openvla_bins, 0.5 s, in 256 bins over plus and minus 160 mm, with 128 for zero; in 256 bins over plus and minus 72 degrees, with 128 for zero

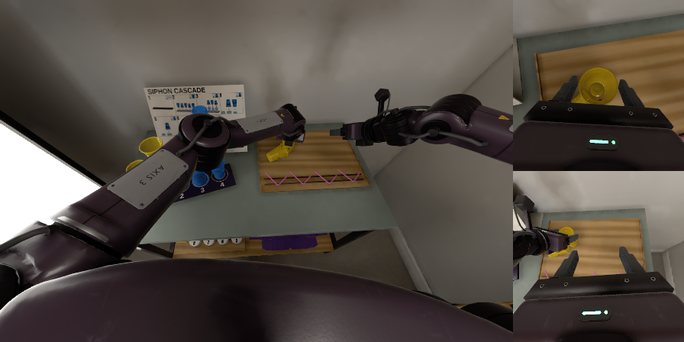R 307 -137 594, -11 -18 98, 99 -11 9, 77. L 152 -153 792, 14 -6 99, 97 19 -13, 78. Base. Camera 1420, 0 -56 -83

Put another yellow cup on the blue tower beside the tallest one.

128 128 128 128 128 128 180 128 128 128 128 128 128 176 128 128 128
